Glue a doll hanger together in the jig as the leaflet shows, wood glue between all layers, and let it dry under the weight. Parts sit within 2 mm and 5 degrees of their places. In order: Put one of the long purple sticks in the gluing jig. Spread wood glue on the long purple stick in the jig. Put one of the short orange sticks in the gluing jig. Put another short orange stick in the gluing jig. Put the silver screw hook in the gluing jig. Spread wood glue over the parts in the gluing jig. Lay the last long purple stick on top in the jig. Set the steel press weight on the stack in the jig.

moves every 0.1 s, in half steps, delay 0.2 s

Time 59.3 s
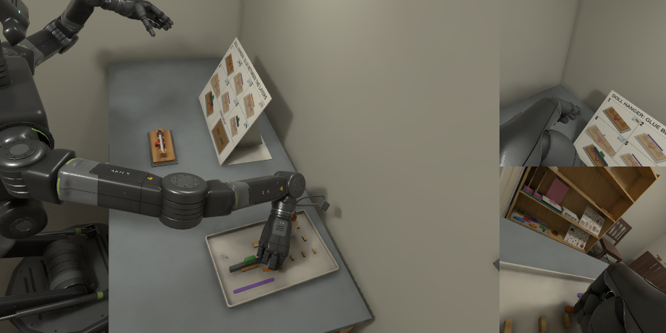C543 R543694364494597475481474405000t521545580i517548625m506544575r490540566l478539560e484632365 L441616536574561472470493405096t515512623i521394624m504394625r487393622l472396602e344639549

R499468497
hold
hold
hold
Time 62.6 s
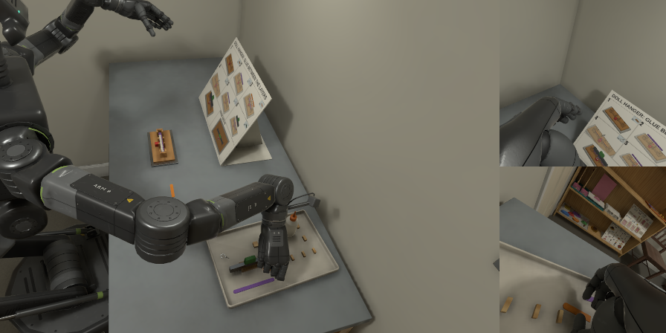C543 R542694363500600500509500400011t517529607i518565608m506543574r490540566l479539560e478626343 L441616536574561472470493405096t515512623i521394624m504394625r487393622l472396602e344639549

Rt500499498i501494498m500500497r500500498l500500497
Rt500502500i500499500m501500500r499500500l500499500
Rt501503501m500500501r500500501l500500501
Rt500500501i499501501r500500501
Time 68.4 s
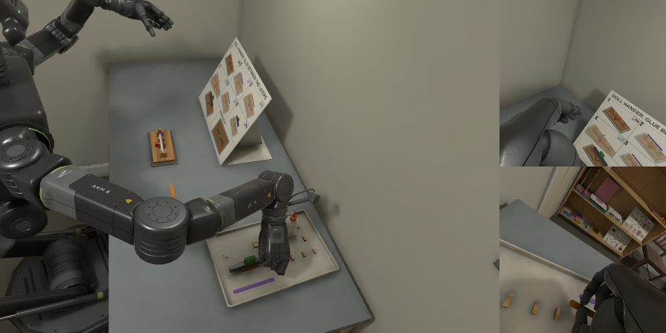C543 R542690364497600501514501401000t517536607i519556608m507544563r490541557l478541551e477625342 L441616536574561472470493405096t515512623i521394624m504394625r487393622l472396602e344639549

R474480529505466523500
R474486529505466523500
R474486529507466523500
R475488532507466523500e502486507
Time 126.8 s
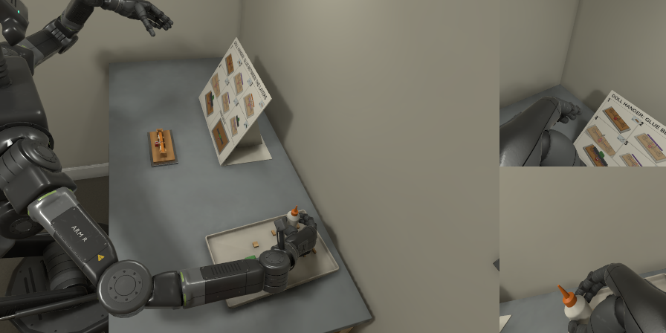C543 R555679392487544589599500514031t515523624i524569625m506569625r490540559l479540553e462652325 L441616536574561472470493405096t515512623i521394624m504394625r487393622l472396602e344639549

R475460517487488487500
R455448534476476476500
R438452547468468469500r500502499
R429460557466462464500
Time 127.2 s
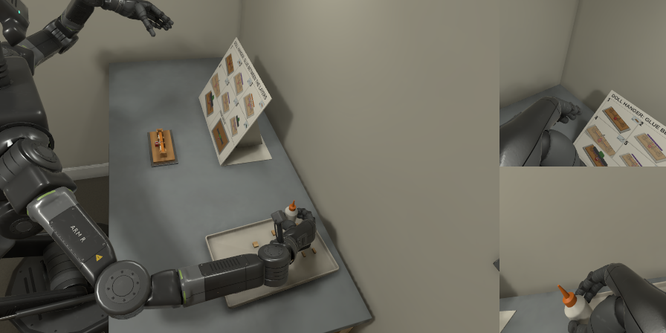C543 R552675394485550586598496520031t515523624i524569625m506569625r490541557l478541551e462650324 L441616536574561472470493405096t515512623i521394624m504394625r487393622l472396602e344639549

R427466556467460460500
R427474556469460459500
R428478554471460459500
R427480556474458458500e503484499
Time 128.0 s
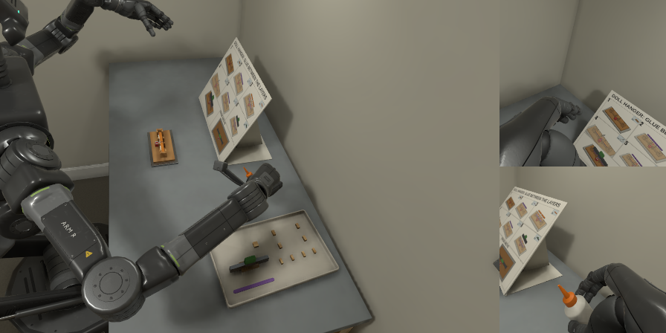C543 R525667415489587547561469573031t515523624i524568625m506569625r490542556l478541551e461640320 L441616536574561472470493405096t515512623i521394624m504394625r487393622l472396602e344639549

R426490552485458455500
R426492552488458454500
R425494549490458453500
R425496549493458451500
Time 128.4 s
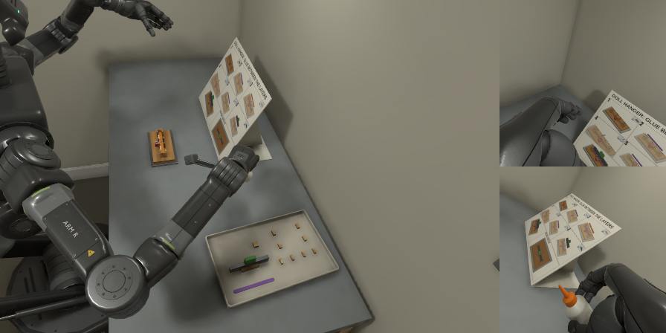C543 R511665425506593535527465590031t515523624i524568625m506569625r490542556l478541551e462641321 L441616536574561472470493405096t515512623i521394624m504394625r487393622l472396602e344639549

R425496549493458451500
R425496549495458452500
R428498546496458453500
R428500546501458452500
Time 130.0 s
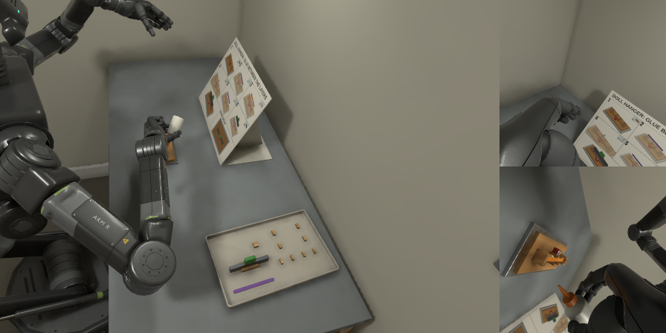C543 R457668465550530581413517547031t515523624i524569625m506569625r490543556l478541551e469659340 L441616536574561472470493405096t515512623i521394624m504394625r487393622l472396602e344639549

R463532524515480473500
R480520510509488486500
hold
R498498499
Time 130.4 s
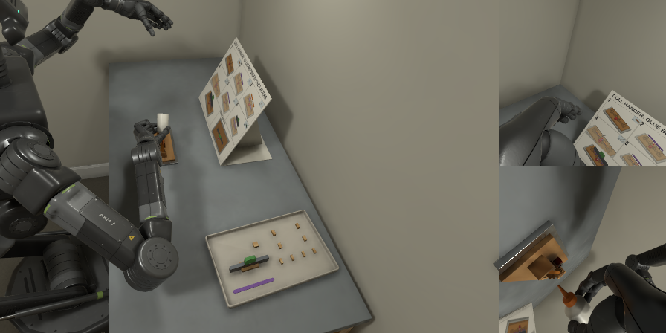C543 R448674472540509591412532535031t515523624i524569625m506569625r490543556l478541551e468666345 L441616536574561472470493405096t515512623i521394624m504394625r487393622l472396602e344639549

hold
hold
R499510497
R499522497499500502500
R499526497
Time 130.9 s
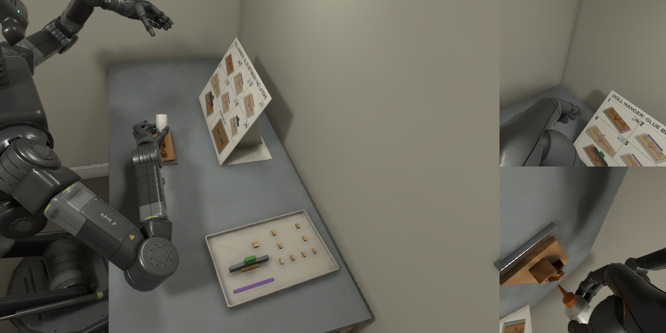C543 R447674472538509592412533534031t515523624i524569625m506569625r490543556l478541551e468666346 L441616536574561472470493405096t515512623i521394624m504394625r487393622l472396602e344639549

R500518500
R496508507
R493502515
R491498520
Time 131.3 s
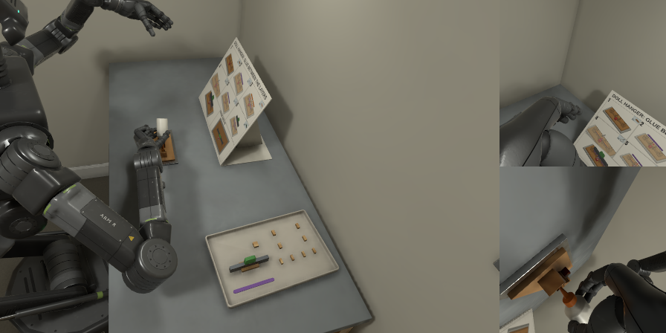C543 R447679472538509592412532534031t515523624i524569625m506569625r490543556l478541551e467667345 L441616536574561472470493405096t515512623i521394624m504394625r487393622l472396602e344639549

R493498521
R491498520
R491496520
R491496520
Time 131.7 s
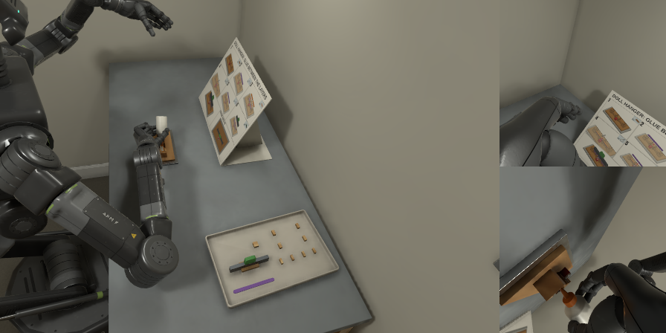C543 R446679476538509592412532534031t515523624i524569625m506569625r490543556l478541551e467670349 L441616536574561472470493405096t515512623i521394624m504394625r487393622l472396602e344639549

R493494521
R493494521
R491496520
R492500518
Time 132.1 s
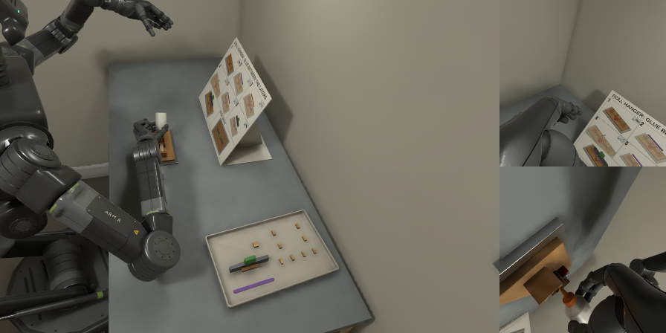C543 R444679481538509592412532534031t515523624i524569625m506569625r490543556l478541551e467673355 L441616536574561472470493405096t515512623i521394624m504394625r487393622l472396602e344639549

R491500520
R493500521
R491498520
R492498518
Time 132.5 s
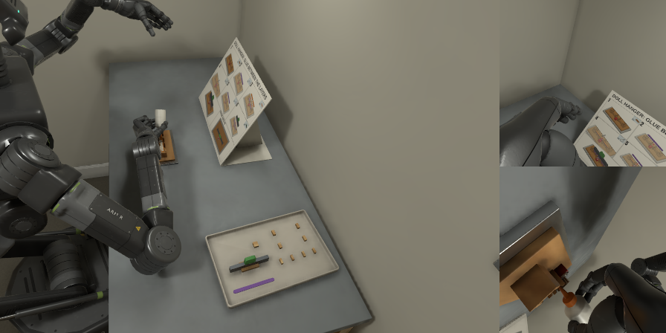C543 R443679485538509592412532534031t515523624i524569625m506569625r490543556l478541551e466676360 L441616536574561472470493405096t515512623i521394624m504394625r487393622l472396602e344639549

R492498518
R494498519
R492496518t499509498i500495499
R494492513
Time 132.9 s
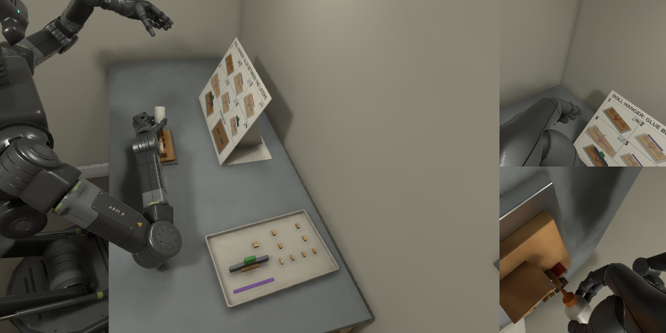C543 R442679490538509592412532534031t515523624i524569625m506569625r490543556l478541551e466678365 L441616536574561472470493405096t515512623i521394624m504394625r487393622l472396602e344639549

R496486505
R502476494
R501468490
R503476490
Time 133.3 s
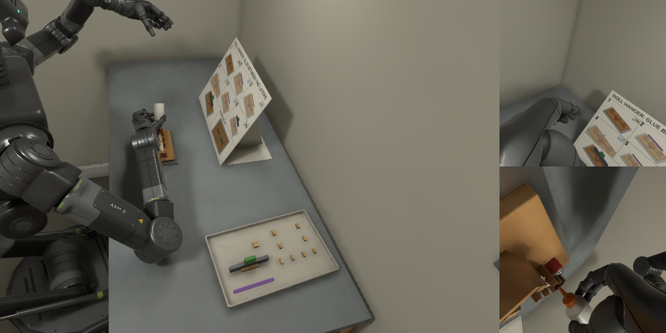C543 R441678492538509592412532534031t514523624i524568625m506569625r490543556l478541551e465678368 L441616536574561472470493405096t515512623i521394624m504394625r487393622l472396602e344639549

R500488494
hold
hold
Rt502509498
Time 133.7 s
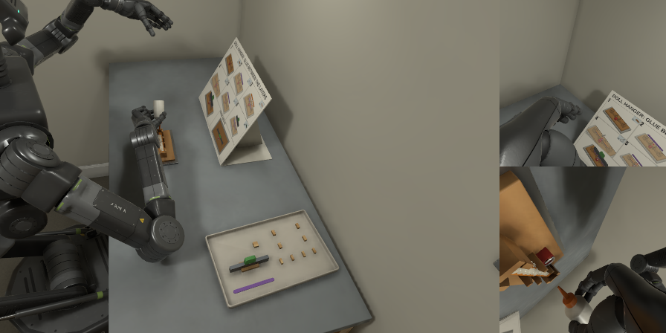C543 R441674491538509592412532534031t514523624i524568625m506569625r490543556l478541551e467677368 L441616536574561472470493405096t515512623i521394624m504394625r487393622l472396602e344639549

hold
hold
R501500496
hold
hold
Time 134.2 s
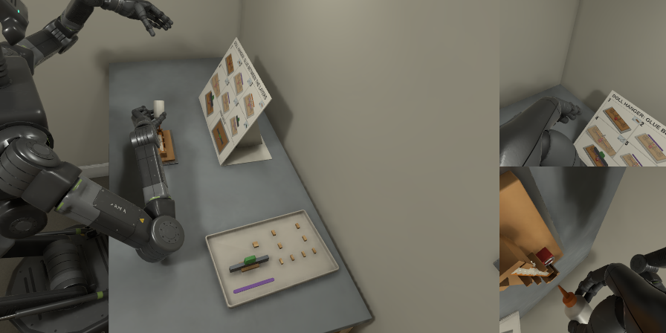C543 R441674491538509592412532534031t515523624i524568625m506569625r490543556l478541551e467677368 L441616536574561472470493405096t515512623i521394624m504394625r487393622l472396602e344639549

hold
R511486485503504511500
R528474471503508522500
R551470453506512540500e499484437
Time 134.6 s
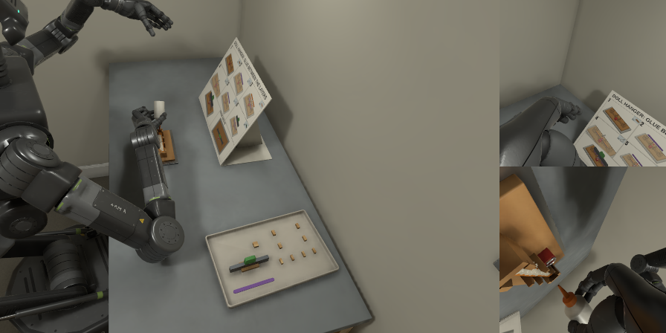C543 R441674491538509592411532534031t515523624i524568625m506569625r490543556l478541551e467676368 L441616536574561472470493405096t515512623i521394624m504394625r487393622l472396602e344639549

R566474439508516553500
R574478434510518560500
R574482434509518557500
R567486442509516551500
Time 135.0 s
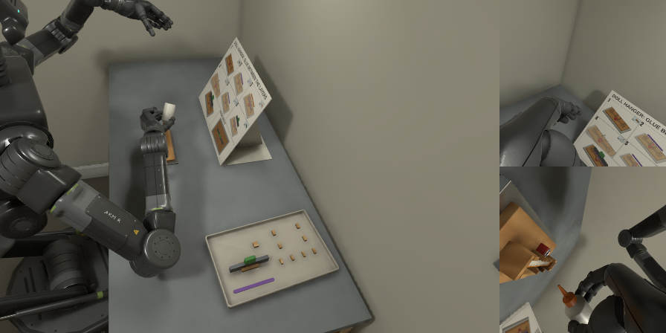C543 R452670481543518589410503543031t515523624i524568625m506569625r490543556l478541551e467674356 L441616536574561472470493405096t515512623i521394624m504394625r487393622l472396602e344639549

R556490451507514544500e501450439
R552492456506514540500e485478449
R555492453507516544500
R562492446507516549500
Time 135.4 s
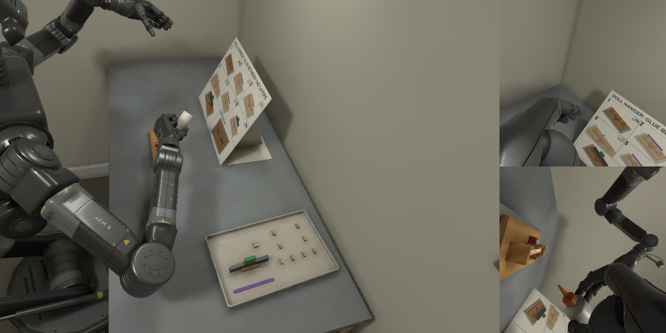C543 R465668470544528585419471551031t515523624i524568625m506569625r490543556l478541551e467663341 L441616536574561472470493405096t515512623i521394624m504394625r487393622l472396602e344639549

R568494438510516554500
R573494435511518558500
R576494434510518560500e460512462
R578494433507520561500e472496464
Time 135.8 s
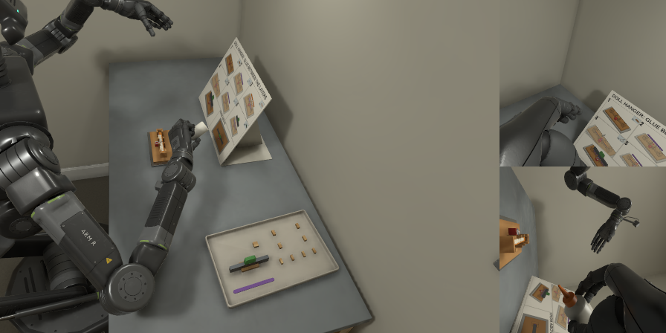C543 R476667460542537583437447556031t515523624i524568625m506569625r490543556l478541551e458668332 L441616536574561472470493405096t515512623i521394624m504394625r487393622l472396602e344639549

R578494433507520561500e474494469
R576496434510520560500e474500475
R576498434510520560500e479500481
R578500433510520560500e484498484
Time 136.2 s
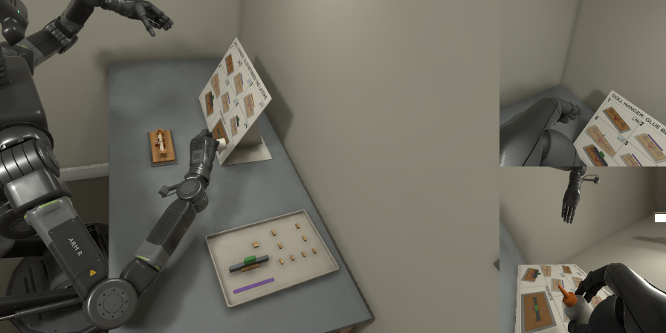C543 R491667447535549580472424559031t515523624i524568625m506569625r490543556l478541551e451669325 L441616536574561472470493405096t515512623i521394624m504394625r487393622l472396602e344639549

R580500434510518560500e490490484
R578500433508518559500e496486486
R578502433507520561500e500482487
R579504431507520561500
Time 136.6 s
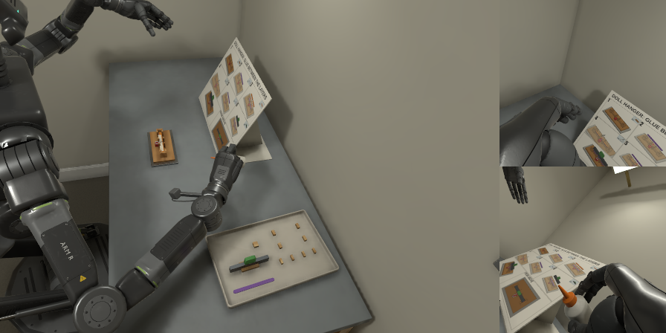C543 R507667434523555580513417554031t515523624i524568625m506569625r490543556l478541551e447669321 L441616536574561472470493405096t515512623i521394624m504394625r487393622l472396602e344639549

R579506431509520562500e513468487
R577506432510520560500e515472492
R578510433508520559500e518470495
R578510433508518559500e526460498
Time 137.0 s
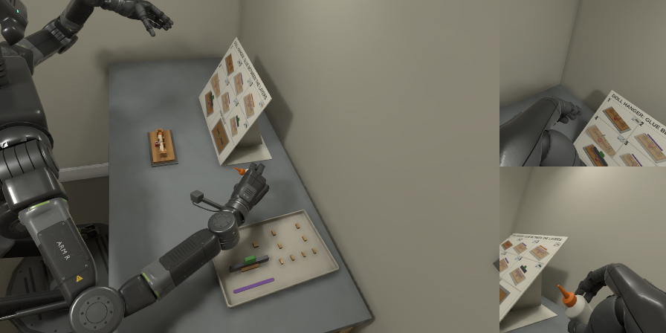C543 R524669418508557582558431543031t515523624i524568625m506569625r490543556l478541551e448664319 L441616536574561472470493405096t515512623i521394624m504394625r487393622l472396602e344639549

R577514432508518559500
R577516432508520559500
R577522432508520559500
R577530432508520559500
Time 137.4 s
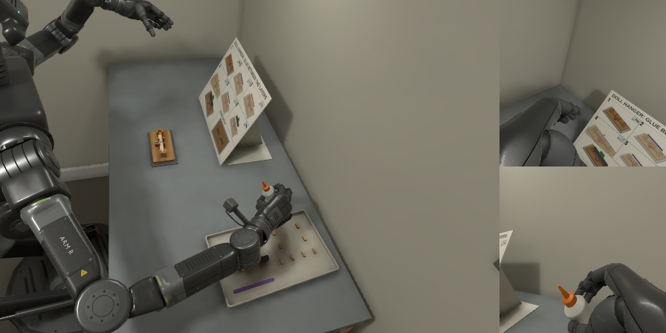C543 R539672405495552585586459530031t515523624i524568625m506569625r490543556l478541551e453657319 L441616536574561472470493405096t515512623i521394624m504394625r487393622l472396602e344639549

R565538443507516551500
R545542460505512537500
R524530478502508520500
R507514492499504508500
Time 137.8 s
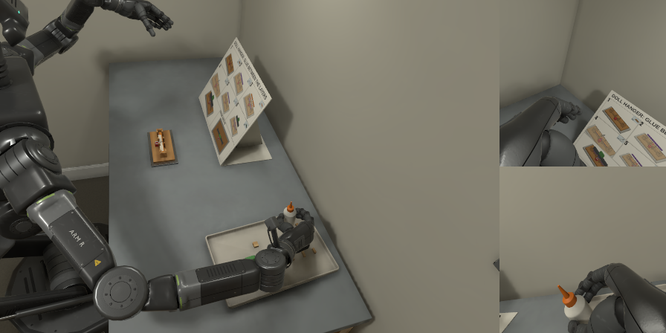C543 R552677393488545589598489519031t515523624i524568625m506569625r490543556l478541551e460655324 L441616536574561472470493405096t515512623i521394624m504394625r487393622l472396602e344639549

hold
R497496501
hold
hold
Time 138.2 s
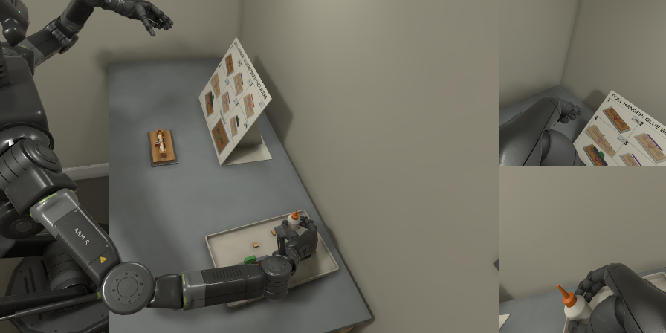C543 R555682391486543589599499516031t515523624i524568625m506569625r490543556l478541551e462656327 L441616536574561472470493405096t515512623i521394624m504394625r487393622l472396602e344639549

hold
hold
R495496503
R495494503
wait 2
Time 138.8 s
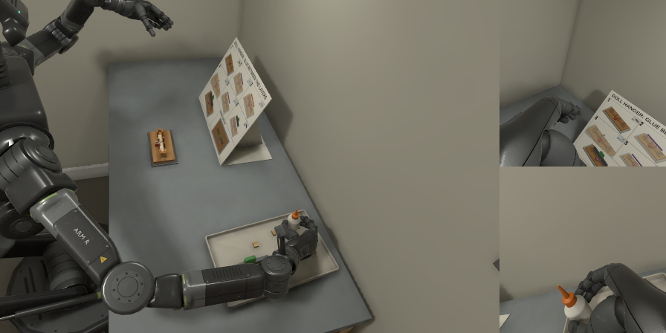C543 R556682391487543589599498516031t515523624i524568625m506569625r490543556l478541551e462656327 L441616536574561472470493405096t515512623i521394624m504394625r487393622l472396602e344639549

hold
R497498501
R497502501498500499500
R497506501496502501500
R497506501495502503500
R497506501
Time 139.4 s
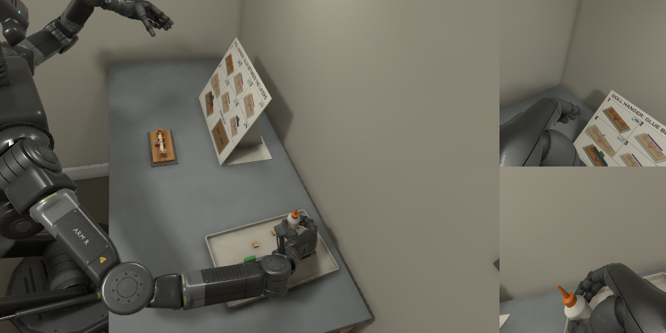C543 R555682391487543589599498516031t515523624i524568625m506569625r490543556l478541551e462656327 L441616536574561472470493405096t515512623i521394624m504394625r487393622l472396602e344639549

R497508501497500501500
R497508501
R497508501
R498508499
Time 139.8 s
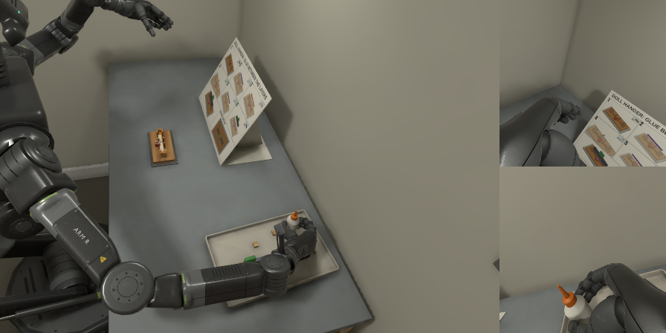C543 R555684391487545588599500515031t515523624i524568625m506569625r490543556l478541551e462656327 L441616536574561472470493405096t515512623i521394624m504394625r487393622l472396602e344639549

R498508499
R498506499
R497496501
hold
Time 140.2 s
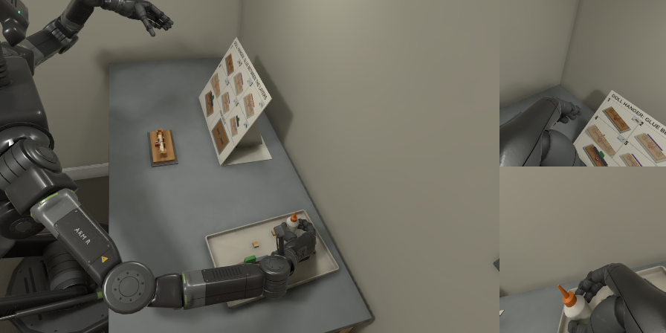C543 R555686391487545588599500515031t516523624i524568625m506569625r490543556l478541551e462657328 L441616536574561472470493405096t515512623i521394624m504394625r487393622l472396602e344639549

hold
R498496499
hold
hold
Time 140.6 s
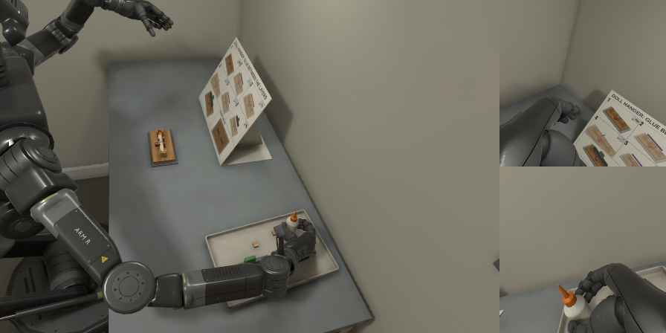C543 R555686391487545588599500515031t515523624i524568625m506569625r490543556l478541551e462657328 L441616536574561472470493405096t515512623i521394624m504394625r487393622l472396602e344639549

Rt501505499i499497499m500497499
Rt500501500i500499500m500499500
Rt500499500i500501500m500501500
Rt500499500i500502500m500502500
Rt500498500i500502500m500503500
Rt500498500i500503500m500503500
Rt500493500i500509500m500508500r500498502l500499501
Rt500488500i500513500m500513500r500499504l500499503
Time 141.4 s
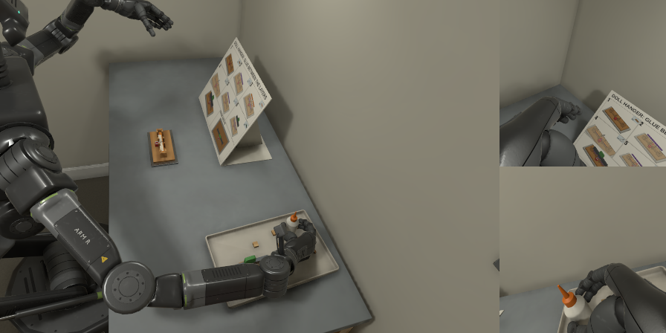C543 R555686391487545588599500515035t515520624i524570625m507571625r490543556l478541551e462657328 L441616536574561472470493405096t515512623i521394624m504394625r487393622l472396602e344639549

Rt500489500i500513500m500513500r500497505l501498506
Rr500499506l500500504
Rl500500502
Ri499501500r500500504l500500502
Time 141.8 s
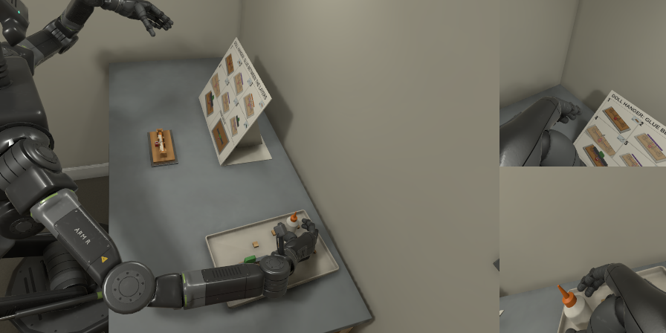C543 R555686391487545588599500515059t515510624i524583625m507583625r490541559l478540554e462657328 L441616536574561472470493405096t515512623i521394624m504394625r487393622l472396602e344639549

hold
Rr500500502
R497496495l500500502
R499494483
R502486467
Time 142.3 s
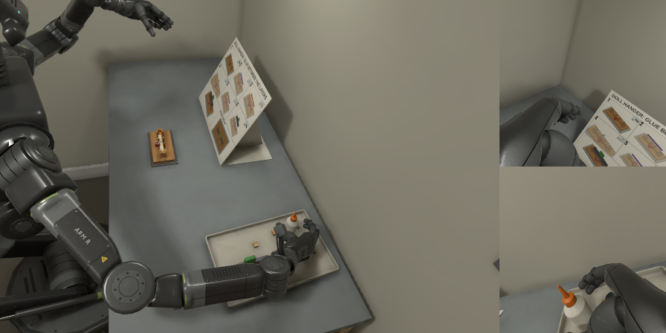C543 R555686391487545588599500515065t515507624i523587625m507587625r490540565l478540558e462657328 L441616536574561472470493405096t515512623i521394624m504394625r487393622l472396602e344639549

R505472453l501499501
R506458449
R505444451
R505436459
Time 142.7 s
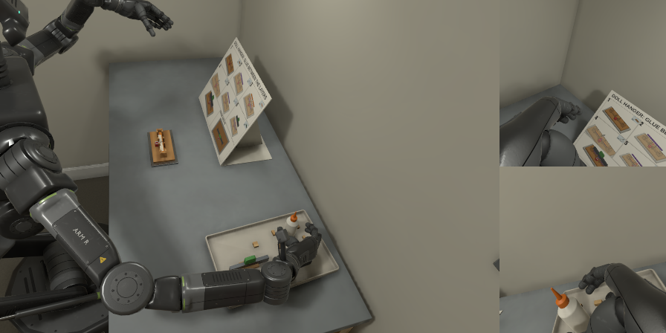C543 R556684386487545588599500515065t515507624i523587625m507587625r490540566l478539559e462655327 L441616536574561472470493405096t515512623i521394624m504394625r487393622l472396602e344639549

R503432472
R499440483
R498462493
hold
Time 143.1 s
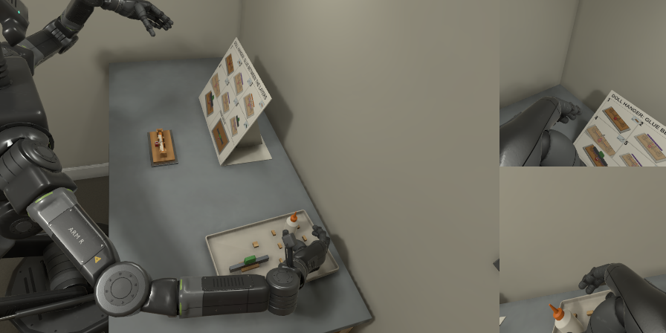C543 R558672377487546588599500515065t515507624i523587625m507587625r490540566l479539560e462650324 L441616536574561472470493405096t515512623i521394624m504394625r487393622l472396602e344639549

hold
hold
hold
Rt510506501i501507499m500502501r500500501
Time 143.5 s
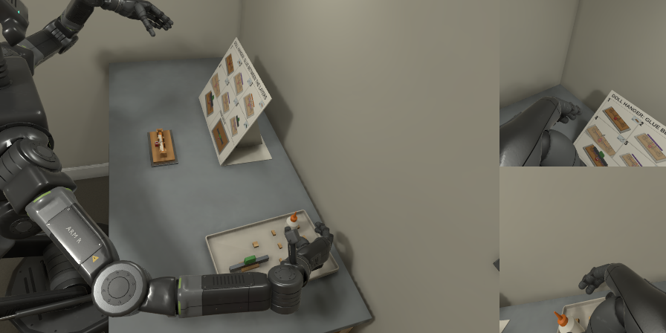C543 R558668376487546588599500515065t515507624i523587625m507587625r490540566l479539560e462648324 L441616536574561472470493405096t515512623i521394624m504394625r487393622l472396602e344639549

Rt539527496i501519497m500517501r500498510l500499503
Rt554551481i502542484m499537497r497518544l498504523
Rt542569463i502542479m498553484r491567551l489533543
Rt502572454i502530480m498542481r493600520l484572530
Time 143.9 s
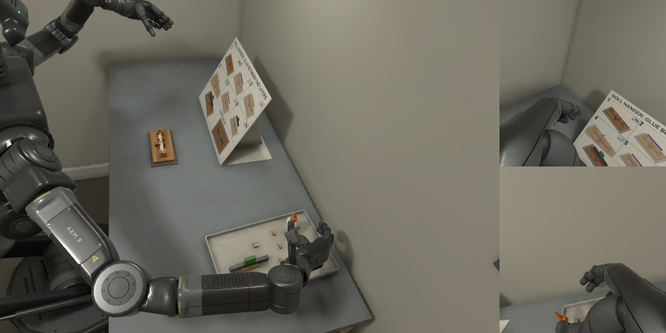C543 R558668376487545588599500515062t542522624i524601624m507598627r491538573l479538562e462648324 L441616536574561472470493405096t515512623i521394624m504394625r487393622l472396602e344639549

Rt486548467i501515487m499523485r496583487l483573504
Rt487521486m499510491r501531486l490545486
Rt493504499i497496505m499502498r500506495
Rt497490508i491468523m499473515r500483511l499502498
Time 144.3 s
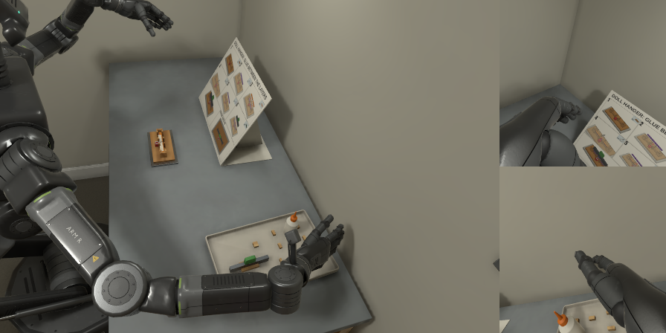C543 R558668376487545588599500515029t562600576i527640601m505648608r483637605l462610596e463648324 L441616536574561472470493405096t515512623i521394624m504394625r487393622l472396602e344639549

Rt490477512i491435528m500420513r503439513l503471513
Rt480463509i494423517m502402474r506409482l512432501
Rt465458498i499440502m502430454r506427451l516428471
Rt465456495i501469496r503468451l509456460
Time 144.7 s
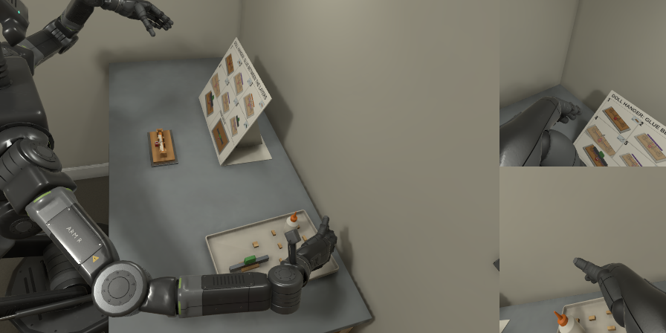C543 R558668376487545588599500515000t558588586i517594627m504590624r485593620l464599601e462648324 L441616536574561472470493405096t515512623i521394624m504394625r487393622l472396602e344639549

Rt469458495i501487497m501496487r501495476l505489471
Rt473460492i500492498r500500493l503499491
Rt474460491i499493498m500500496r500500498l501500495
R494494500494504500500t474460490m500500496
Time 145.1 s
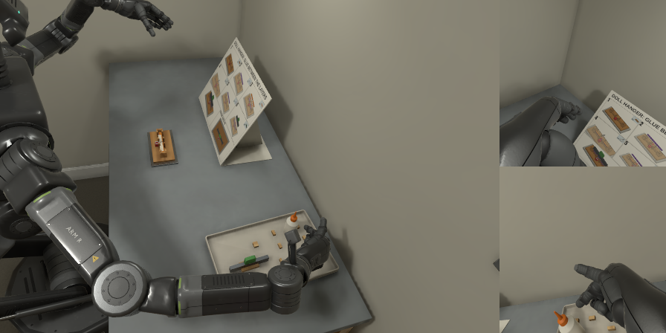C543 R558668376487545588599500515000t552586591i516557627m506543578r490540568l477539564e462648324 L441616536574561472470493405096t515512623i521394624m504394625r487393622l472396602e344639549

R490492497487508500500i498495498
R485490493479514501500i498498499
R482492490472518502500t495488500i497503501
R480492489469522498500t495490500i496510503
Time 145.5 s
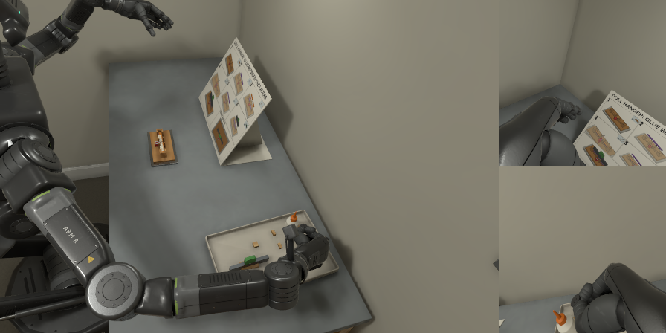C543 R557668376490550586599501511000t531556582i518542622m506543575r490540566l478538560e461646321 L441616536574561472470493405096t515512623i521394624m504394625r487393622l472396602e344639549

R478496489468522496500t495490501i495511503
R478498491466522495500t495489502i495511502
R478498491465522493500t495489502i495512504
R476498488466520489500i495513502
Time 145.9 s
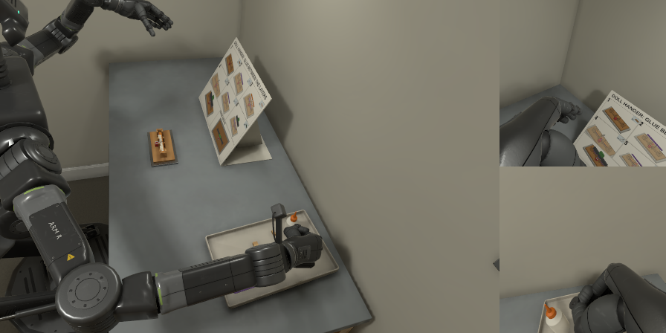C543 R554668373502568574600501496000t532554581i519539621m506543575r490540566l478539560e455635313 L441616536574561472470493405096t515512623i521394624m504394625r487393622l472396602e344639549

R475500488467518485500t495489503i494514501
R475502488468516483500t496489503
R476500488467514479500t496489503i494515500
R475504486468510477500t498494500i496505500
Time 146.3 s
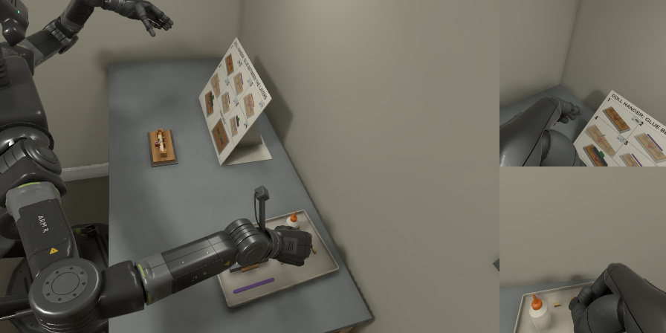C543 R550669370517582555598491484000t530549584i518541621m506543575r490540566l478539560e450625309 L441616536574561472470493405096t515512623i521394624m504394625r487393622l472396602e344639549

R473506485469506473500t498498498
R474506483471500474500t498499498i497500500
R474508483471494472500t498501498
R475508481473488472500t498501499
